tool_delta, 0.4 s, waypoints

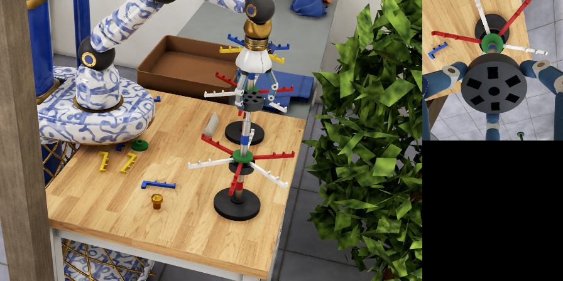R 158 765 1383, 0 100 -1, 44 -1 -90, 69, tips 0 -41 147, 38 22 148, -37 22 148. Base. Camera 1132, 4 55 84, 100 -7 0

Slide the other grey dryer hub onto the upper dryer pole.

R500500520501499500485t500507499i492495498m508495499 B500500500
